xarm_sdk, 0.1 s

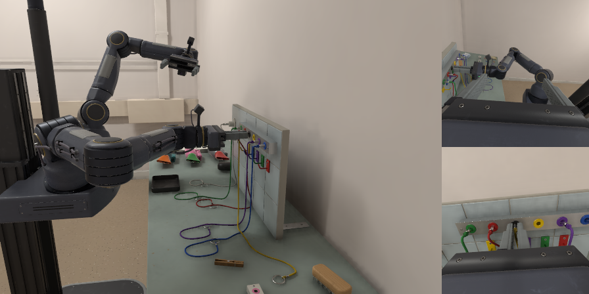R 602 -193 265, 100 5 0, 5 -100 0, 8. L 410 86 461, -27 -94 -20, -95 23 21, 110. Camera 374 -1130 488, 16 95 -27, 99 -16 1
right.set_servo_cartesian([602.4, -192.9, 264.5, -139.6, -89.7, -37.3])
right.set_gripper_position(60)
left.set_servo_cartesian([410.1, 86.0, 460.9, 133.7, -72.8, -58.5])
left.set_gripper_position(850)

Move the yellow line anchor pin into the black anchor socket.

right.set_servo_cartesian([600.4, -192.8, 264.7, -143.6, -89.7, -33.3])
right.set_gripper_position(199)
left.set_servo_cartesian([409.8, 85.9, 460.9, 133.9, -72.8, -58.6])
